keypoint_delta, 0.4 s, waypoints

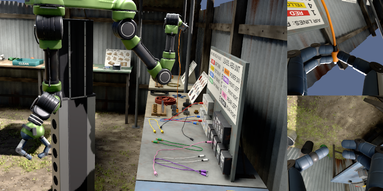R -417 572 1148, 13 97 -23, 87 0 50, 24, tips 0 -21 130, 12 20 130, -12 20 130. L 276 31 2102, 63 33 71, -52 -50 69, 6, tips 0 12 129, 12 -12 130, -12 -11 130. Base. Camera 766, 1 24 97, 100 -5 0

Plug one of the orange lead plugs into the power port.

R500500500496500498504500502t500499500i500500500m500500500 L500500500503503496497497504t500486492i500515490m500516487 B500500500
